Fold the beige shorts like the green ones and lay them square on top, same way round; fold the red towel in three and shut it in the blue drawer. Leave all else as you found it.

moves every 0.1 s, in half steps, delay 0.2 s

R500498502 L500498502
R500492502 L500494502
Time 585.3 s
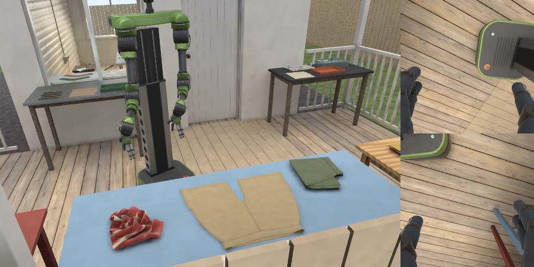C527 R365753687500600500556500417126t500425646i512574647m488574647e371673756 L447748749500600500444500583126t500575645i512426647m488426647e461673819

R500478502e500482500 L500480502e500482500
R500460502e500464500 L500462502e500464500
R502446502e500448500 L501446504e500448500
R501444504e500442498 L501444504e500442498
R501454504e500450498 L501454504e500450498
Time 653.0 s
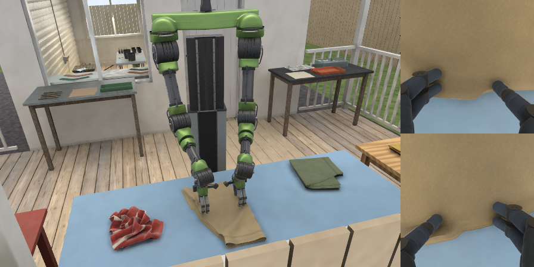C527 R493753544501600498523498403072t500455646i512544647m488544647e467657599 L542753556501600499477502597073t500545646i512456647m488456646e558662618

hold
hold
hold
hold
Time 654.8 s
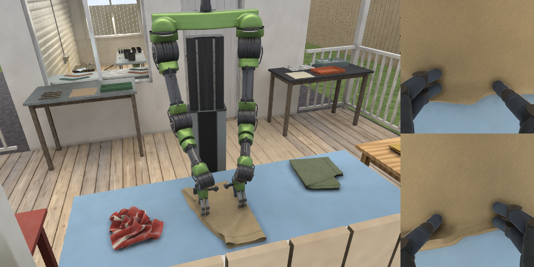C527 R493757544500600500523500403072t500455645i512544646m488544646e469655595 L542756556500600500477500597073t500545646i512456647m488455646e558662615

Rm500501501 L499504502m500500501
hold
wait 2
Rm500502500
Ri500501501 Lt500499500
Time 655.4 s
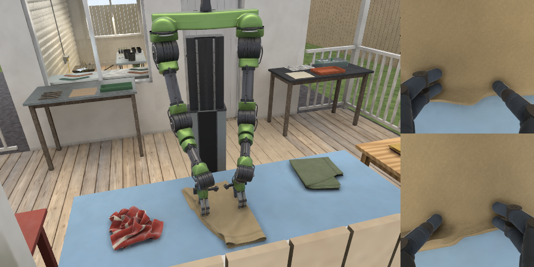C527 R493757544500600499523499403072t500455645i512544647m488544647e469655595 L542757556500600500477501597073t500546645i512456647m488456647e558661615

L499504502
R499504504
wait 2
Rt500503500i500498500m500498500 Lt500497500i500502500m500502500
Rt500510500i500493500m500493500 Lt500490500i500507500m500507500
Rt500516498i500488499m500488499 Lt500484498i500512499m500512499
R499504504t500516498i500487499m500487499 Lt500484498i500513499m500513499
Rt500512498i500488499m500488499 L501504504t500487498i500513499m500513499
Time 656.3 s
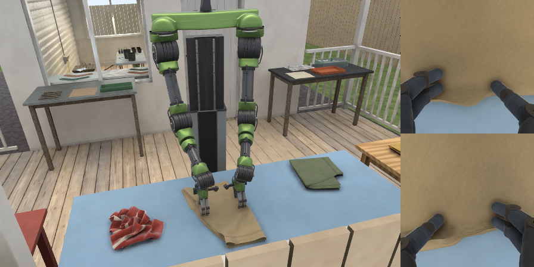C527 R493757544500600499523499403065t500459645i512542647m488541646e469655595 L542757556500600499477501597065t500541645i512458646m488458647e558661615

Ri500491499
Rt500502500i500494500 Lt500497500m500506500
Rt500496501i500500501m500501500 Lt500504501i500499500m500499500
Rt500491502i500505501m500506501 Lt500510502i500494501m500495501
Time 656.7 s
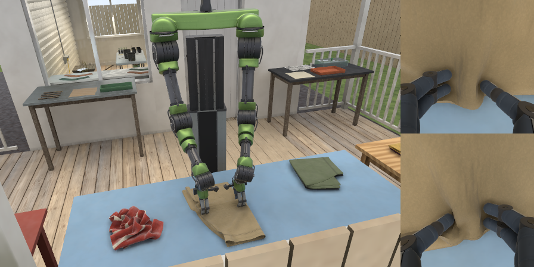C527 R493757544500600499523499403041t500472644i512531646m488530645e469655595 L542757555500600499477501597041t500527643i512470646m488469646e558661615

Rt500490502i500506501m500507501 Lt500511502i500493501m500493501
Rt500491501i500507501m500507501 Lt500510501i500492501m500493501
Ri500507501m500507501 Lt500507501i500493501m500494501
Rt500495500i500506501m500506501 Lt500505501i500494501m500495501
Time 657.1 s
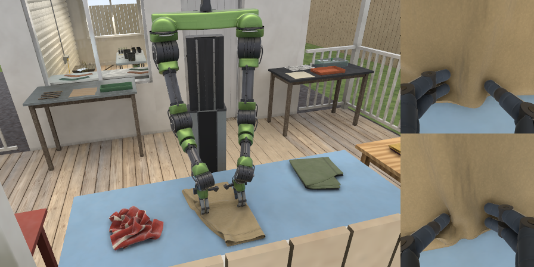C527 R493757544500600500523499403051t500465645i512533646m488533646e469655595 L542757556500600500477500597051t500535645i512467646m488467646e558661615

R499506502i500505501m500506501 Li500495501m500495501
Rt500502500i500499500m500499500 L499506502t500498500i500501500m500501500
R499504502t500510499i500493500m500493500 Lt500491498i500507499m500507499
Rt500516497i500489498m500489498 Lt500485497i500512498m500512498
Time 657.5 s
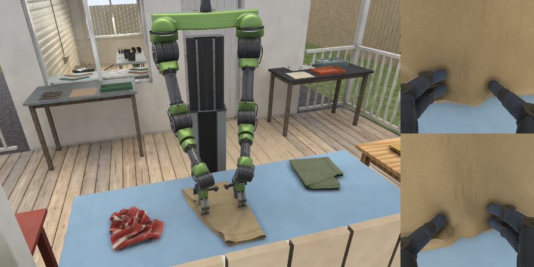C527 R493757544500600500523499403058t500460645i512536646m488536646e469655594 L542757556500600500477500597059t500539646i512463647m488464647e558661615

Rt500518496i500486498m500487498 L501504504t500483496i500513498m500513498
Rt500515497i500487498m500487498 Lt500485497i500513498m500513498
Rt500507500i500492500m500492500 Lt500492499i500508499m500508499
R498502506t500501501 L501502504t500498501i500504501m500505500
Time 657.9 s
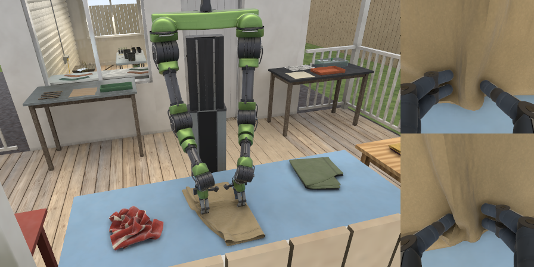C527 R494757544500600500523499403032t500477642i512526645m488526644e469654594 L542757556500600500477500597034t500524643i512474645m488474645e558661614

R498504506t500499502i500498501m500498501 L501504504t500501502m500502501
Rt500498501m500499501 Lt500502502
Rt500498501i500500501m500500501 Li500500501m500501501
Rt500498501 Lt500502501
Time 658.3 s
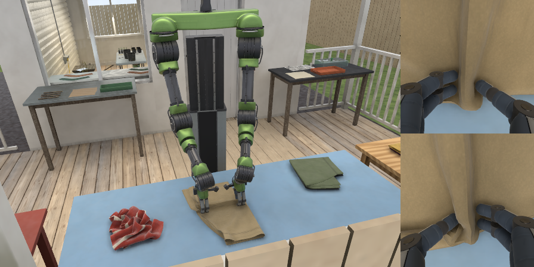C527 R494757544500600500523499403024t500480643i512521645m488521645e469654594 L542757556500600500477500597025t500520643i512478645m488478645e558661615

Rt500497501m500501501 Lm500500501
Rt500497501i500501501 Lt500503501i500499501m500499501
Rt500495501i500504501m500504501 Lt500506501i500496501m500496501
R498504506t500492501i500507501m500507501 Lt500508501i500493501m500493501
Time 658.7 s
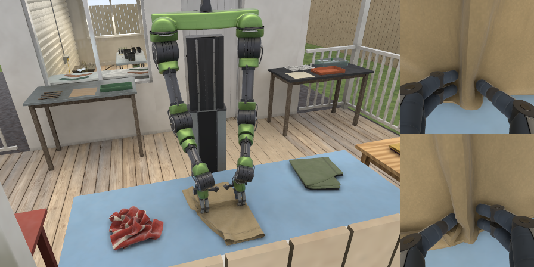C527 R494757544500600499523499403025t500479644i512521645m488521645e469654594 L542757556500600499477501597025t500521644i512479645m488479646e558661614

Rt500492501i500508501m500508501 Lt500508501i500492501m500492501
Rt500493501i500509501m500509501 L499504504t500508501i500492501m500492501
Rt500494501i500509502m500508502 Lt500507501i500492501m500492501
Rt500495501i500508502m500508502 Lt500506501i500493501m500493501
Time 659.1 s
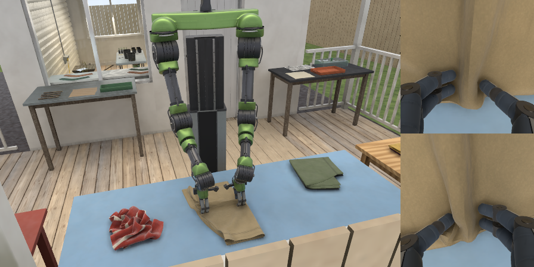C527 R493757544500600500523500403035t500472645i512525645m488525645e469654594 L542757556500600500477500597035t500527645i512475646m488475646e558661615

Rt500495501i500507502 Li500493501m500494501
Rt500502500i500501501m500500501 Lt500498500i500500501m500501500
R497504503t500508498i500495499m500495499 Lt500491498i500507499m500507499
Rt500514496i500491498m500490498 Lt500483496i500513498m500513498
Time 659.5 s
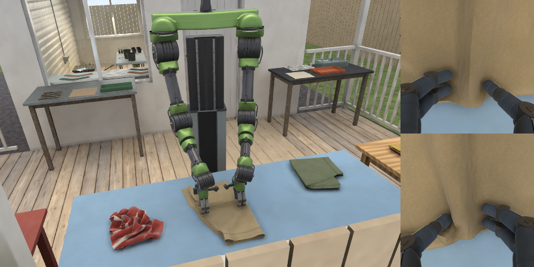C527 R493757544500600500523500403042t500469645i512528646m488528646e469654594 L542757556500600500477500597044t500531645i512471646m488471646e558661615

Rt500514496i500489498m500489498 Lt500482495i500515497m500515497
Rt500515496i500488498m500488498 Lt500483494i500514496m500515496
Rt500509498 Lt500492498i500509498m500509498
R498502506t500503501i500496500m500496500 Lt500499502i500503501m500503501
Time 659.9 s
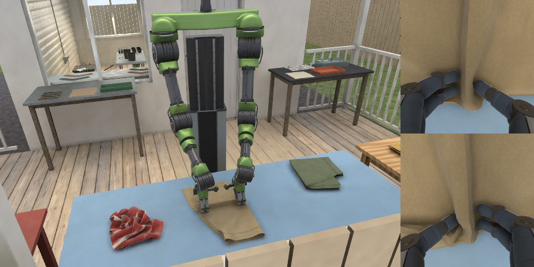C527 R493757544500600500523500403020t500482642i512520644m488520644e469654594 L542757556500600500477500597016t500515641i512482644m488482644e558661614

R499504504t500498502i500499501m500499501 L501502504t500504503i500500502m500499502
Rt500497502i500501501 Lt500504503i500499502
Rt500497502i500501501m500500501 L501506503t500504502m500499501
R499504504t500496502i500502502m500502502 Lt500504502i500498501
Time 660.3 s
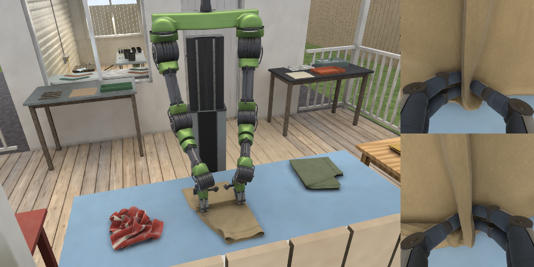C527 R493757544500600500523500403011t500486642i512515644m488515644e469654594 L542757556500600500477500597010t500513642i512486644m488486644e558661615

Ri500503502 Lm500498501
L501504503t500504502m500497502
Rt500496501i500505501m500504501 Lt500506502i500495502m500495502
Rt500494502i500507502m500506502 Lt500508502i500492502m500493502
Rt500494502i500507502m500507502 Lt500508502i500492502m500492502
Rt500494502i500508502m500508502 Lt500507502i500492502m500492502
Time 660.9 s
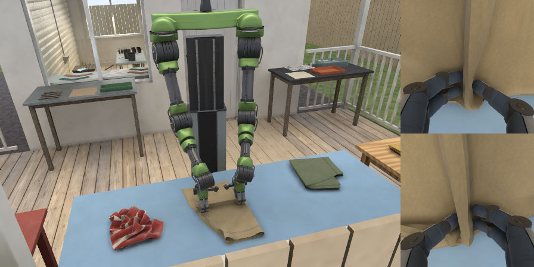C527 R493757544500600500523500403015t500483644i512515645m488515645e469654594 L542757556500600500477500597013t500516644i512486645m488486645e558661614

Rt500494501i500508502m500508502 Lt500507502i500492502m500492502
R499504504t500494501i500508502m500508502 Li500492502m500492502
Rt500494501i500508502m500508502 L499504502t500506502
Rt500502500i500501501m500501501 Lt500499500i500500501m500500501
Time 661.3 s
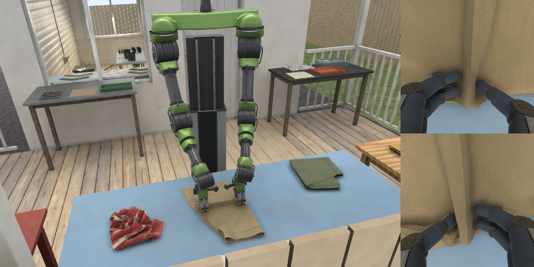C527 R493757544500600500523500403023t500479645i512519645m488519646e469654594 L542757556500600500477500597023t500521645i512481646m488481646e558661614

R499504502t500508498i500496499m500495499 Lt500494498i500505499m500505499
Rt500514496i500491498m500491498 Lt500489497i500508498m500508498
Rt500514495i500490497m500489497 Lt500490497i500508498m500508498
Rt500515494i500488497m500488496 Lt500487495i500511497m500511497
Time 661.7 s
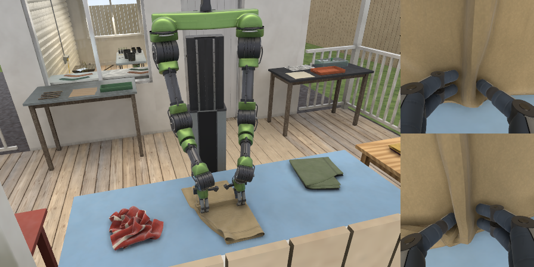C527 R493757544500600500523500403024t500479645i512520646m488520646e469654594 L542757556500600500477500597024t500521645i512480646m488480646e558661614

Rt500510496m500491497 Lt500490496m500509497
R499502504t500504499i500495499m500494499 Lt500494499i500506499m500506499
R499504504t500501501i500498500m500497500 L501502504t500499501i500503500m500502500
Rt500499502i500500501m500499501 L501504504t500501502i500501501m500501501
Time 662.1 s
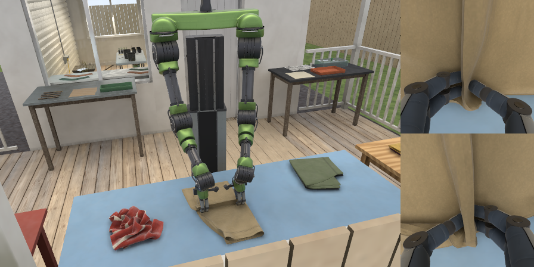C527 R493757544500600500523500403003t500491641i512512644m488512644e469654594 L542757556500600500477500597005t500510641i512488644m488488644e558661614

Rt500498502i500501501m500500501 Lm500500501
Rt500497502i500502501m500501501 Lt500502502i500500501
Ri500502501 Lm500499501
Lt500503501i500500501
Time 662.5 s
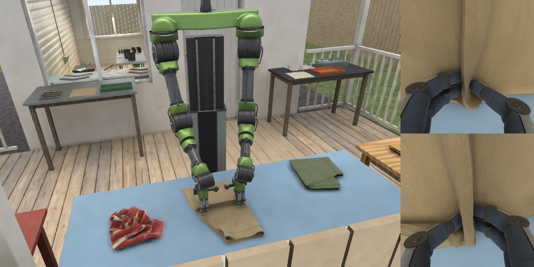C527 R493757544500600500523500403005t500489643i512512644m488512645e469654594 L542757556500600500477500597006t500511643i512488645m488488645e558661614

Ri500501501 Lt500503501i500499501m500498501
Rt500503499i500498500m500497500 L499504504t500501501m500499501
Rt500508496i500494498m500493498 Lt500497500i500502500m500502500
R499504504t500511495i500491497m500490497 Lt500493497i500505498m500505498
Rm500491497 Lt500492497i500507498m500506498
Rt500516492i500487495m500486494 Lt500487494i500511496m500510496
Rt500518490i500486494m500485493 Lt500484492i500514494m500514494
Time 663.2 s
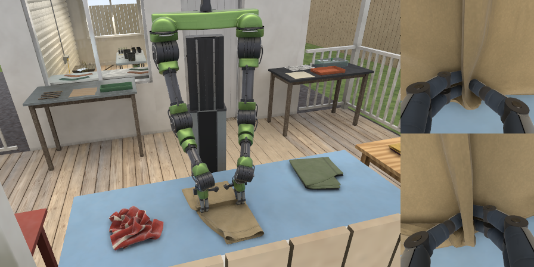C527 R494757544500600500523500403004t500490643i512511644m488511645e469654594 L542757556500600500477500597006t500511644i512488646m488488645e558661615

R498504506t500519490 Lt500481490i500516493m500516493
Lt500481489i500517492m500516493
hold
Ri500486494 L501504503
hold
R498506506
Li500517493
hold
Rm500485494
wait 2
R496502505500500500500 L501500504
R496500505498500499500 L501498504498500499500
R498494506496500499500 L501494504496500499500
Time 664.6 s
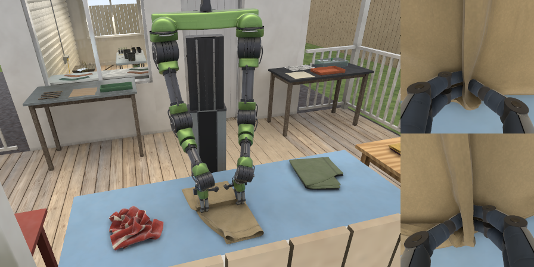C527 R494757544500600500523499403002t500490642i512510644m488510644e469654594 L542757556500600500477500597002t500509643i512489645m488490645e558661614

R498490506494500498500 L501488504494500498500
R498484506492500497500 L499482504492500499500
R498478506490500499500 L499478504490500499500
R498476506490500499500m500484493 L499476504488500498500
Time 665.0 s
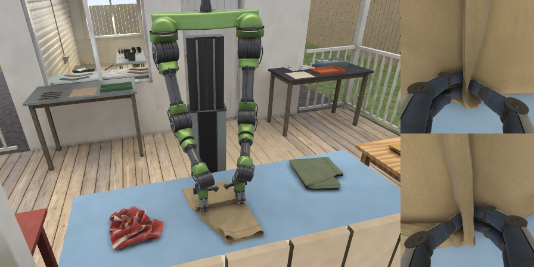C527 R493757544501600498523498403002t500491642i512510644m488510645e468656596 L542756556501600498477502597002t500508643i512489645m488490645e558662616

R499474504488500498500 L499474504489500496500
R499474504488500498500 L501474504489500496500
R499474504489500496500 L501474503489500496500
R499474504489500496500 L501476504488500498500t500481490
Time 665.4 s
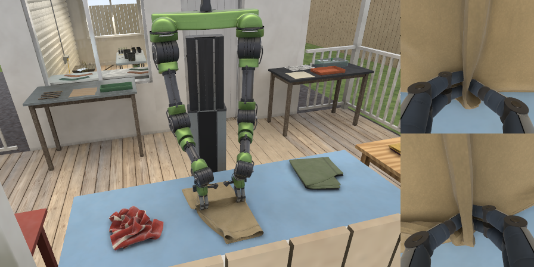C527 R493754544502600493523493403002t500491642i512510644m488510645e466659603 L542753556501600493477507597002t500508642i512489645m488490645e559663622

R499474504489500496500 L499476504488500498500
R499476504490500499500 L499478504490500499500
R499478504490500499500 L499478502491500497500m500516493
R499482504 L499482502492500497500i500517492
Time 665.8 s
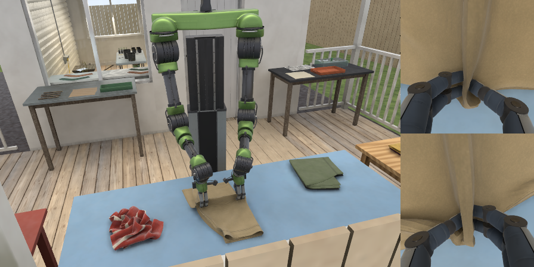C527 R493750545503599488523487403002t500491642i512510644m488510645e463661609 L542750556503599488478513597002t500508642i512489645m488490645e559664627

R499486502494500498500 L499486502494500498500
L499492502
hold
hold
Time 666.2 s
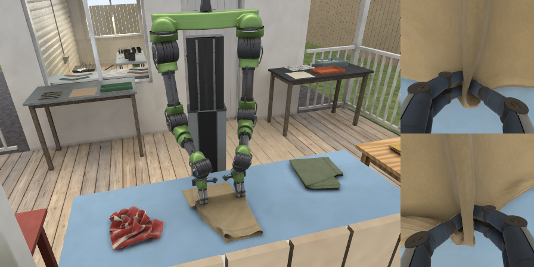C527 R493747545504598483523482404002t500491642i512510644m488510645e462662613 L542747556504598483478517596002t500508642i512489645m488490645e560665630

hold
R499500502502500501500 L499502502
R499504502 L499504502502500501500
R500508500506500502500 L499508502504500501500
R500512500508500503500 L500510500508500503500
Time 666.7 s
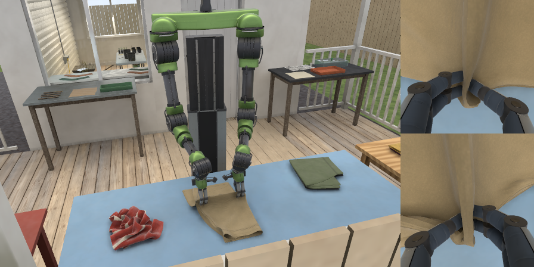C527 R493746545504598482522482404002t500491642i512510644m488510645e461662613 L542746556504598482478518596002t500508642i512489645m488490645e560665631

R500514500509500503500 L500514500509500503500
R501518498511500504500 L500518500511500504500
R501520498512500502500 L500522500512500502500
R500522500514500503500 L500522500514500503500
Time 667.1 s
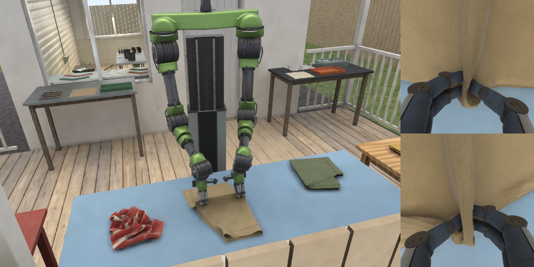C527 R493748545503599485523485404002t500491642i512510644m488510645e463662611 L542748556503599485478515596002t500508642i512489645m488490645e560664629

R500520500514500503500 L500522500514500503500
R500520500513500504500 L500522500513500504500
R502518501511500504500 L500520500511500504500
R502516501509500503500 L500518500509500503500
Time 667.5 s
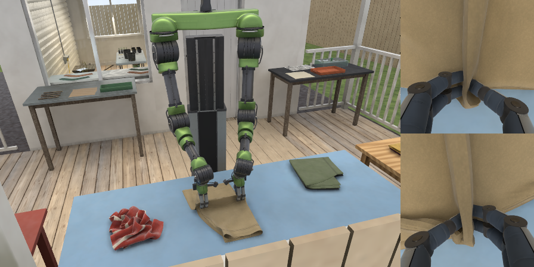C527 R493752544502600493523493403002t500491642i512510644m488510645e465659604 L542752556502600493477507597002t500508643i512489645m488490645e559663623

R502512501508500501500 L500512500508500503500
R499510502506500500500 L499510502506500502500
hold
R499502504502500501500
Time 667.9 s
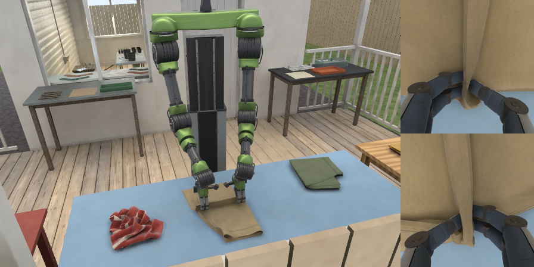C527 R494755544500600498523498403002t500491642i512510644m488510645e468656598 L542755556500600498477502597002t500508643i512489645m488490645e558662618

R499500502
hold
hold
hold
R499500502
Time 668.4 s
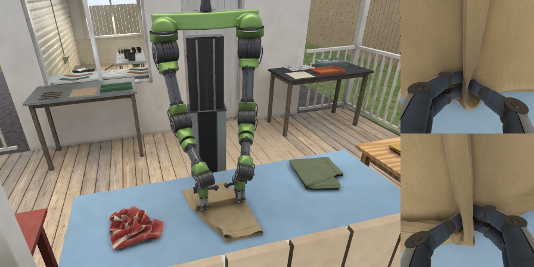C527 R494755544500600500523500403002t500491642i512510644m488510645e468655596 L542755556500600499477501597002t500508643i512489645m488490645e558662617

L499502502
R499502502
R499504502
L499502502
hold
L500504500
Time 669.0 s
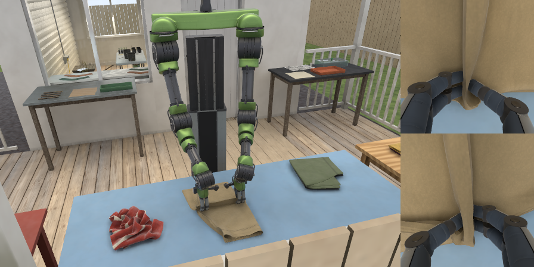C527 R494755544500600500523500403002t500491642i512510644m488510645e469655596 L542756556500600499477501597002t500508643i512489645m488490645e558662616

R499502502
hold
R499504502
L499502502
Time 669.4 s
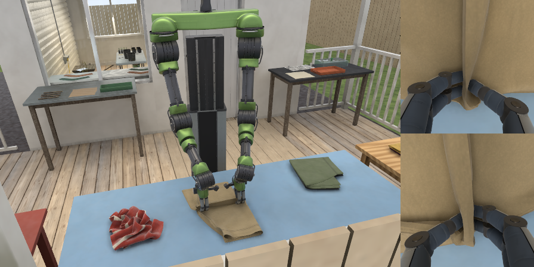C527 R494756544500600500523500403002t500491642i512510644m488510645e469655595 L542756556500600499477501597002t500508643i512489645m488490645e558662616

hold
hold
hold
hold
